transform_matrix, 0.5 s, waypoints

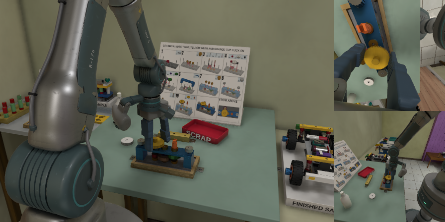R 422 -165 88, -1 2 -100, -63 77 2, 57. Base. Camera -412 -162 579, 91 -6 -40, -7 -100 0
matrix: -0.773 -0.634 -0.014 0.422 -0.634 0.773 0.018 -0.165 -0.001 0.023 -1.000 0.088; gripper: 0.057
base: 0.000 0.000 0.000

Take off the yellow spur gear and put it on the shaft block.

matrix: -0.773 -0.634 -0.014 0.422 -0.634 0.773 0.019 -0.166 -0.001 0.023 -1.000 0.123; gripper: 0.048
